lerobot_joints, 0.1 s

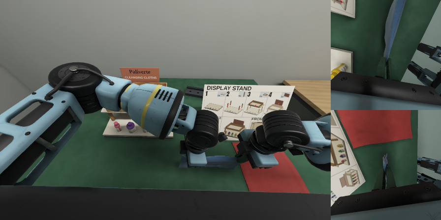R joints 92 71 -82 140 -101 89 -22, 315 -281 933, 1 0 -100, -100 -2 -1, 6. L joints 113 -3 -102 106 89 -78 19, 313 -86 932, 1 1 -100, -100 -1 -1, 6. Torso joints 456. Base. Camera 162 2 1371, 67 1 -74, 2 -100 0
{"right_j1.pos": 91.8, "right_j2.pos": 70.9, "right_j3.pos": -81.8, "right_j4.pos": 140.4, "right_j5.pos": -101.5, "right_j6.pos": 88.6, "right_j7.pos": -21.7, "right_grip.pos": 5, "left_j1.pos": 113.5, "left_j2.pos": -2.7, "left_j3.pos": -101.8, "left_j4.pos": 105.9, "left_j5.pos": 89.5, "left_j6.pos": -78.1, "left_j7.pos": 18.8, "left_grip.pos": 5, "t1.pos": 456.2, "forward.pos": 0.0, "left.pos": 0.0, "turn_left.pos": 0.0}

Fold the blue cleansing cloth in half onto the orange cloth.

{"right_j1.pos": 95.5, "right_j2.pos": 68.5, "right_j3.pos": -78.7, "right_j4.pos": 141.0, "right_j5.pos": -96.6, "right_j6.pos": 92.2, "right_j7.pos": -19.1, "right_grip.pos": 6, "left_j1.pos": 116.8, "left_j2.pos": -0.1, "left_j3.pos": -99.1, "left_j4.pos": 108.7, "left_j5.pos": 91.9, "left_j6.pos": -80.2, "left_j7.pos": 18.8, "left_grip.pos": 7, "t1.pos": 455.8, "forward.pos": 0.0, "left.pos": 0.0, "turn_left.pos": 0.0}
